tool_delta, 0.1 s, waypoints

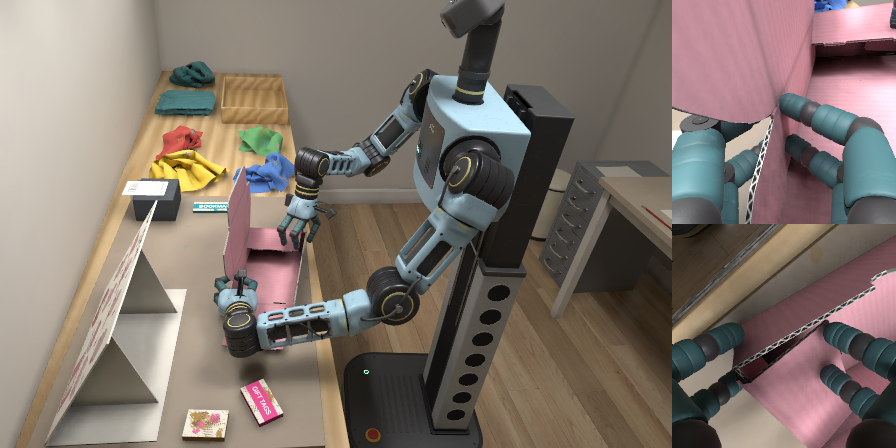R -38 803 1065, -12 96 -24, -46 -27 -85, 51, tips 19 -34 117, 19 34 117, -19 35 118, -19 -34 117. L -174 810 902, -23 25 94, 97 15 20, 0, tips 19 3 124, 19 -9 129, -19 -6 128, -19 7 126. Base. Camera 1669, 5 57 82, 100 -8 0

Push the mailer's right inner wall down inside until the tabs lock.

R502499492480503490501t500500500i500500500m500499499r500505496 L491503503499500500500t499487492i500532476m500529478r500470479 B500500500
